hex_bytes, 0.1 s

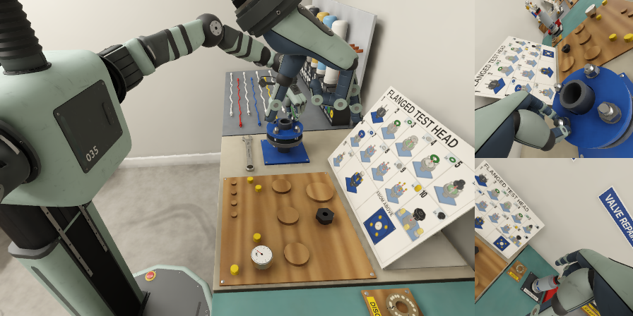R 80 146 278, -1 100 0, 99 1 -12, 61, tips 13 -11 103, 13 89 104, 5 37 62, -9 34 56. L 177 459 854, 1 100 0, -52 1 85, 5, tips 18 -27 104, 13 -52 105, 6 -38 52, -8 -37 47. Base. Camera 573, -4 59 81, 100 6 0

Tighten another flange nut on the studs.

8008008008008008003F88008008008008008008008008008008008007FD8068017F37FF90BFFF800800800800800800800800800800800800800800800
